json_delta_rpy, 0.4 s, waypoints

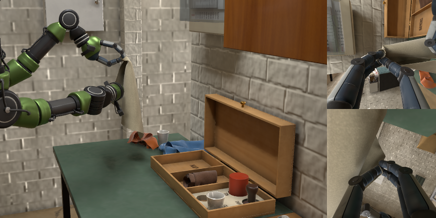R 497 162 265, 23 93 -29, -89 8 -45, 0, tips 0 -5 145, 12 3 146, -12 2 147. L 540 165 411, 90 -29 -31, -30 10 -95, 0, tips 0 3 144, 12 -3 147, -12 -4 147. Base. Camera 109 -1396 586, 35 91 -23, 93 -36 0

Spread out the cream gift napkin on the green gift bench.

{"right": {"position": {"x": 4.1, "y": -36.1, "z": 21.1}, "rotation": {"roll": -5.1, "pitch": -4.4, "yaw": -2.5}, "thumb": {"thumb_x": 0.0, "thumb_y": 24.5, "thumb_z": -15.0}, "index": {"index_x": 0.0, "index_y": -18.4, "index_z": -10.2}, "middle": {"middle_x": 0.0, "middle_y": -20.8, "middle_z": -11.8}}, "left": {"position": {"x": 0.7, "y": 2.0, "z": -8.0}, "rotation": {"roll": -2.1, "pitch": 2.0, "yaw": 6.6}, "thumb": {"thumb_x": 0.0, "thumb_y": -22.3, "thumb_z": -14.1}, "index": {"index_x": 0.0, "index_y": 20.7, "index_z": -11.5}, "middle": {"middle_x": 0.0, "middle_y": 20.6, "middle_z": -11.4}}, "base": {"forward": 0.0, "left": -0.1, "turn_left": 0.0}}
